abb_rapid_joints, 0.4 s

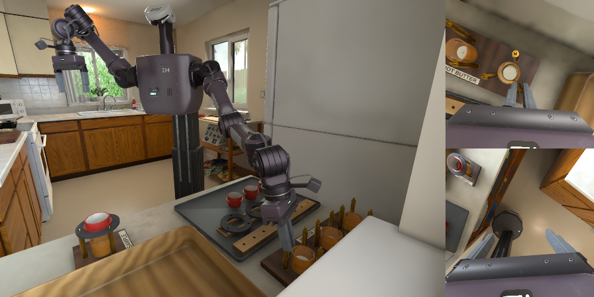R joints -9 139 37 122 -74 51 150, 372 -241 459, 0 0 -100, 0 -100 0, 110. L joints 38 27 14 45 -2 -77 46, 584 585 91, 9 26 -96, 94 -33 0, 12. Torso joints 818. Base. Camera 1059 557 452, -93 -26 -26, -27 96 -1
T_ROB_R: MoveAbsJ [-9.0,139.3,37.0,121.7,-74.4,50.8,150.1], vmax, fine, tool0;
T_ROB_R: g_MoveTo 110.0;
T_ROB_L: MoveAbsJ [37.7,26.5,13.8,44.6,-1.9,-76.7,46.3], vmax, fine, tool0;
T_ROB_L: g_MoveTo 11.8;
Set_torso [818.5];
Set_base [0.0,0.0,0.0];

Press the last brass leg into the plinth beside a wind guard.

T_ROB_R: MoveAbsJ [-8.9,139.5,37.0,121.5,-74.5,51.0,150.0], vmax, fine, tool0;
T_ROB_L: MoveAbsJ [37.1,26.3,14.3,45.6,-2.1,-77.5,46.1], vmax, fine, tool0;
T_ROB_L: g_MoveTo 0.0;
Set_torso [817.5];
